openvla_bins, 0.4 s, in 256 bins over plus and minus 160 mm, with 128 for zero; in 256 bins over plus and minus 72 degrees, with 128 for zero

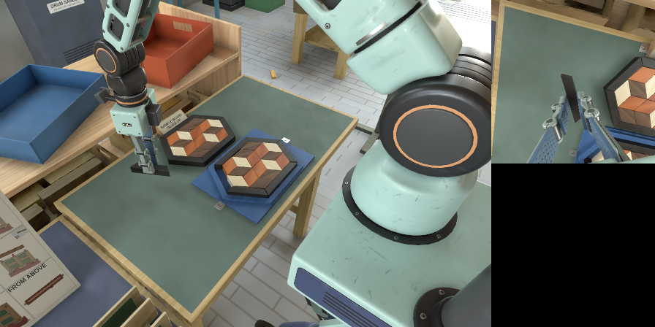R -233 -4 781, -2 71 71, 14 -70 70, 18. Base. Camera 1343, 0 -70 -71

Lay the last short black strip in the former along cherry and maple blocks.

220 128 129 128 176 176 24 128 128 128
